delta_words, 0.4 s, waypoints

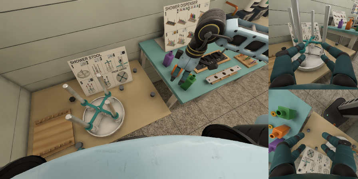R 207 373 287, 0 100 0, -55 0 -84, 44, tips 18 -30 131, 19 30 131, -19 30 131, -19 -30 131. L -212 539 -17, 11 9 99, 99 0 -11, 43, tips 19 30 131, 19 -30 131, -19 -30 131, -19 30 131. Base. Camera 750, 0 87 50, 100 0 0

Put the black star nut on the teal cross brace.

R right 0 close 1t500499500i500500500m500501500r500500500 L left 116 down 63 away 78 tipnear 17 cw 4 tipleft 5 open 1t500500500i500499500m500499500r500501500 B500500500
